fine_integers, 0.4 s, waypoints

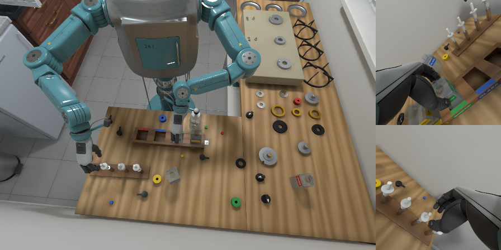R 637 -263 166, 0 0 -100, 99 -16 0, 30, tips 15 24 124, 24 69 125, 6 69 125. L 514 58 101, -1 0 -100, -99 17 1, 46, tips 15 -15 124, 24 -76 125, 7 -76 125. Base. Camera 848 79 893, -43 4 -90, 8 100 1
63713,-26266,16623,-23943,-20316,71,2980,1516,2428,12439,2369,6916,12526,622,6902,12487,51410,5784,10131,20161,-23940,-86,4609,1542,-1533,12438,2376,-7646,12517,652,-7638,12513,0,0,0

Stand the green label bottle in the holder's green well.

63706,-26268,16619,-23874,-20426,65,3031,1516,2401,12442,2392,6910,12546,622,6900,12534,51242,5813,10021,20217,-23996,-131,4395,1540,-1424,12438,2376,-7752,12517,663,-7747,12512,-1,3,-1
